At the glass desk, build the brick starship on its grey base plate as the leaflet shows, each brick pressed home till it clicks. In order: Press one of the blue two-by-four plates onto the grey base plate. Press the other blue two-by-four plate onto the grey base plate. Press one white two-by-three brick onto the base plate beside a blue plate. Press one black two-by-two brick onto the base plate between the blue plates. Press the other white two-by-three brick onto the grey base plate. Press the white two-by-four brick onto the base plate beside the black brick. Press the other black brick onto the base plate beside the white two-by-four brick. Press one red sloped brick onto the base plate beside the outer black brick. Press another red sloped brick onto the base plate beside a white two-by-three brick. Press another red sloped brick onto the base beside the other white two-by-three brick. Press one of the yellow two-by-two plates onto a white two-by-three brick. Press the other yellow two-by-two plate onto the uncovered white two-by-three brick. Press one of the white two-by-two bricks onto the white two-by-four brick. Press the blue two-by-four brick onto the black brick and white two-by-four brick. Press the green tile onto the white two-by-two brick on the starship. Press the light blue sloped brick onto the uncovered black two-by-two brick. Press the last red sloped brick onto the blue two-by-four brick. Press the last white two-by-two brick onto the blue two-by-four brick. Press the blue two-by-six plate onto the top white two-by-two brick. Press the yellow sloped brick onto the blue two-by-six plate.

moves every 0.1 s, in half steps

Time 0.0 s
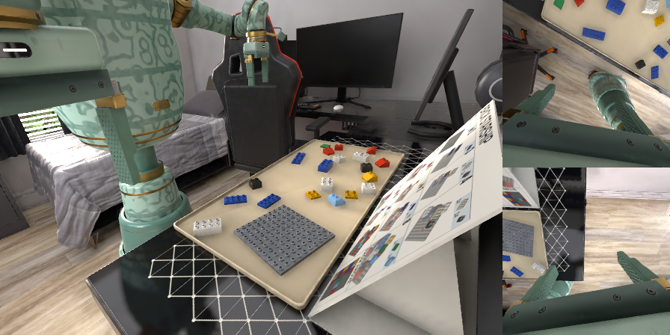C524 R461525291500600499457500410110e390479303 L504522479499600500457500410110e485470549

hold
B502502496
B506505486
B512510473
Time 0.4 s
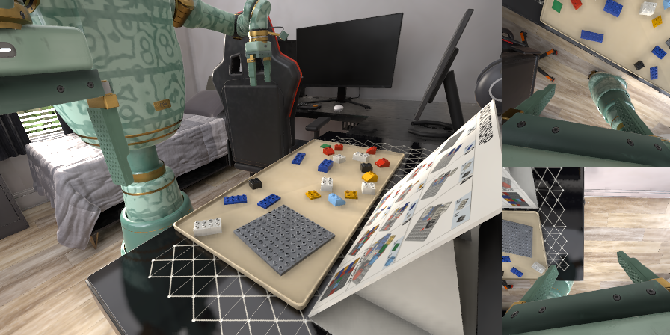C524 R459524290501600499455500411110e389479304 L507522477500600500454500411110e488470547

R502500500 B518515461
B523519451
B527521445
B529522441
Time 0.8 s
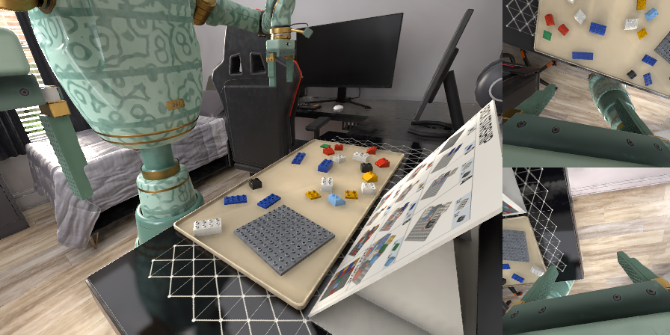C524 R449524286500600499442500419110e383479309 L525522463499600500441500419110e515470537

B528522440
B527521443
B524519450
B519516459
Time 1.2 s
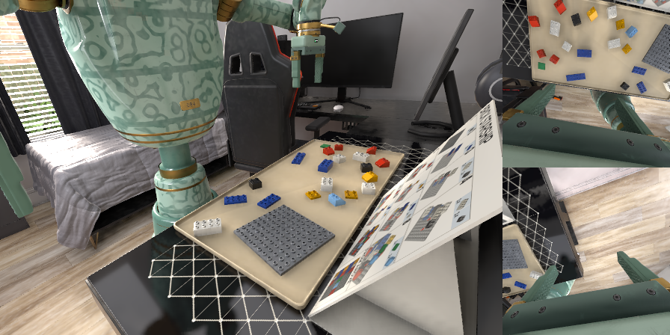C524 R438525283500600499429500429110e376479317 L542522445499600500429500430110e545470519

B514512470
B508507483
hold
hold
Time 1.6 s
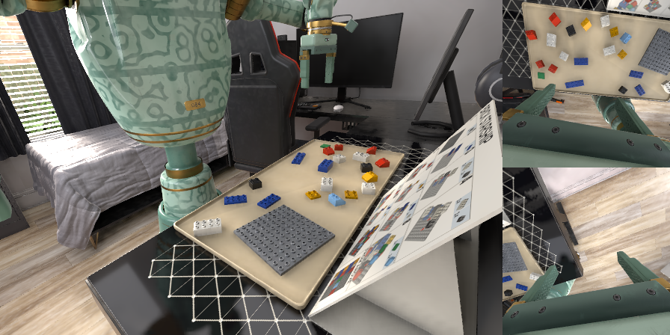C524 R435525282500600499426500433110e374479321 L546522440499600500426500433110e554470512

hold
hold
hold
R500504500 L500504500
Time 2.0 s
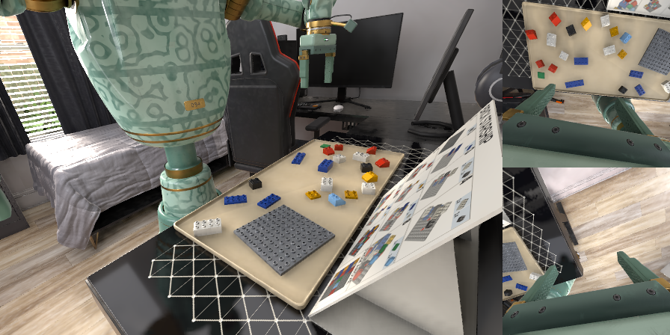C524 R435525282500600499426500432110e374479321 L546522440499600500426500433110e554470512

R498516500e496498494 L498516500e504506500
R500532500e493504490 L500532500e506516500
R500538500e493518490 L502538500e506526500
R500532500e496518494 L500532500e504524500
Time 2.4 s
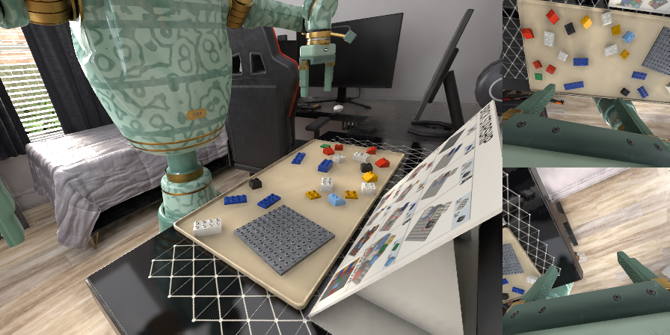C524 R435532282500600499426499432110e373480319 L546529440499600500426500433110e555473512

R498518502e496508496 L498518502e502514500
R498502502 Le500502500
hold
hold
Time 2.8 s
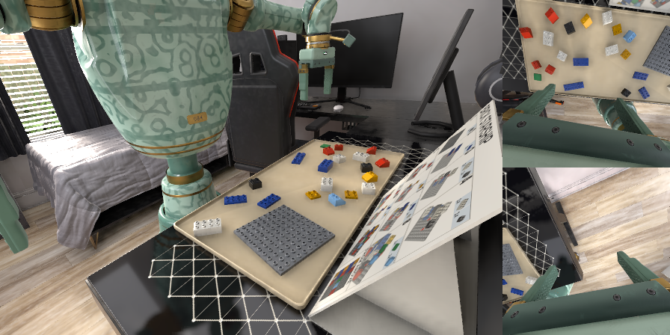C524 R435533282500600499426500432110e372481319 L546530440500600500426500433110e555475512

hold
hold
L496510496500504500460
L491524489500510500460
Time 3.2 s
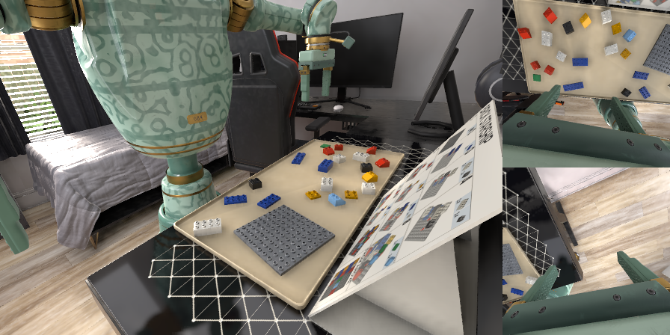C524 R435533282500600499426500432110e372481319 L545532439499600500424500435077e555476511

L483534479500518500460
L472540470500526500471
L463548460500538500500
L455554449500546500500
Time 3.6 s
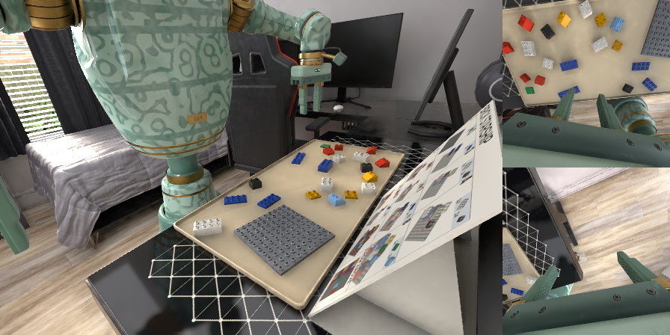C524 R435533282500600499426500432110e372481319 L539542432499600500411499454041e557486504

L446558439500554500500
L442558434498558500500
L438560432498562500500
L438560432500562498500
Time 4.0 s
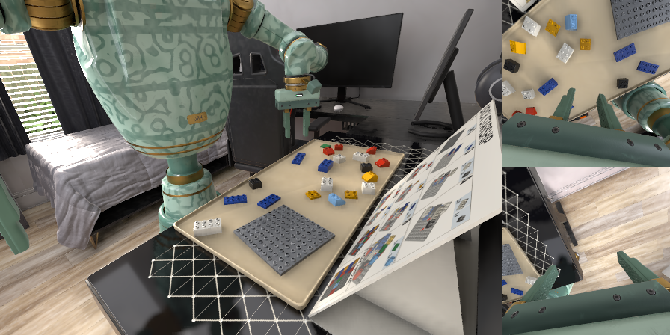C524 R435533282500600499426500432110e372481319 L526555417499600500400499497041e555504486

L440560432500562498500
R500500500 L440560432498562500500
L440558434498560500500e450560433
L444556437500558500500e448552437
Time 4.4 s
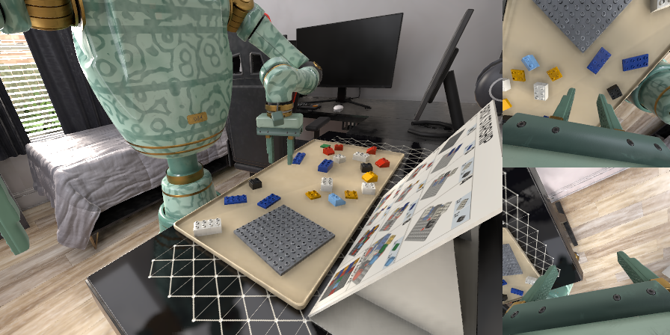C524 R435533282500600499426500432110e372481319 L513568402500600500409499542041e546518469

L452552445500550500500e455540447
L461546454498540500500
L470538468498530500500
L479530477498522500500
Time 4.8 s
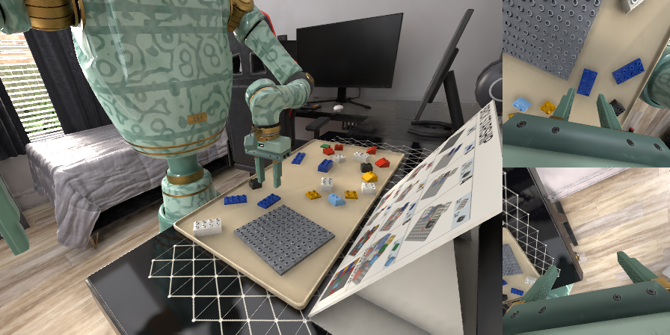C524 R435533282500600499426500432110e372481319 L505578393500600501425499566041e537525458

L489520489498512500500
L496508496498504500500
L500502498500502500500
hold
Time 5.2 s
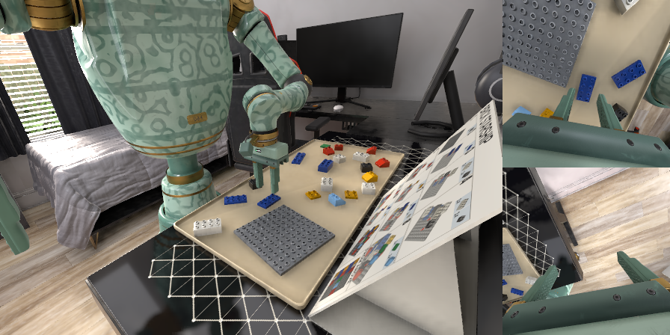C524 R435533282500600499426500432110e372481319 L504580392500600500428500569041e536526457

hold
hold
hold
L500508502
L500520502
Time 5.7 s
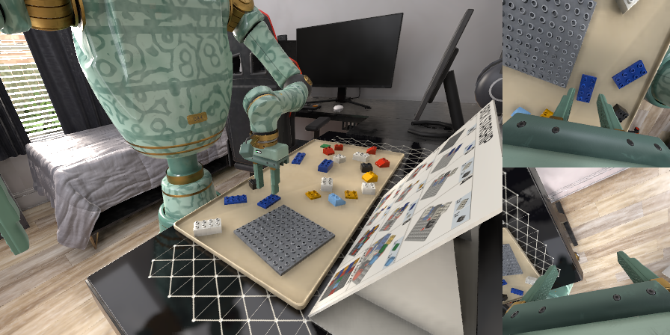C524 R435533282500600499426500432110e372481319 L504581392500600500428500569041e535526457

L502528502
L504532502500502500500
L502530504498504500500
L502526504498504500460
